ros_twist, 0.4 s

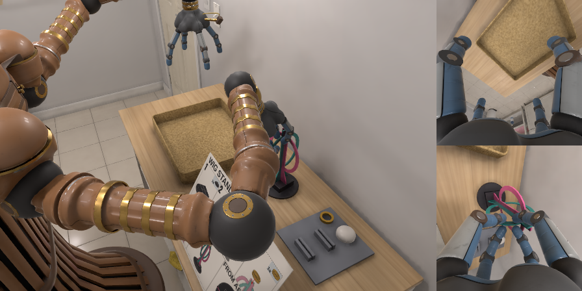R 749 -190 1024, 50 4 -86, 67 -65 36, 25, tips 0 -22 179, 22 0 179, 0 22 179, -22 0 179. L 692 298 1151, 0 0 -100, 0 -100 0, 195, tips 0 110 179, 110 0 179, 0 -110 179, -110 0 179. Base. Camera 240 -827 1672, 33 70 -63, 89 -46 -4

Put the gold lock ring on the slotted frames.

right_twist: {linear: {x: -0.037, y: -0.015, z: 0.133}, angular: {x: -0.04, y: 0.02, z: 0.09}}
right_gripper: {position: 0.053}
right_thumb: {thumb_x: 0.000, thumb_y: -0.038, thumb_z: 0.002}
right_index: {index_x: 0.038, index_y: -0.001, index_z: 0.000}
right_middle: {middle_x: 0.001, middle_y: 0.036, middle_z: 0.001}
right_ring: {ring_x: -0.040, ring_y: 0.000, ring_z: 0.000}
left_twist: {linear: {x: -0.001, y: 0.000, z: 0.001}, angular: {x: 0.00, y: 0.00, z: 0.00}}
left_gripper: {position: 0.195}
left_thumb: {thumb_x: 0.000, thumb_y: 0.000, thumb_z: 0.000}
left_index: {index_x: 0.000, index_y: 0.000, index_z: 0.000}
left_middle: {middle_x: 0.000, middle_y: 0.000, middle_z: 0.000}
left_ring: {ring_x: 0.000, ring_y: 0.000, ring_z: 0.000}
cmd_vel: {linear: {x: 0.000, y: 0.000}, angular: {z: 0.000}}
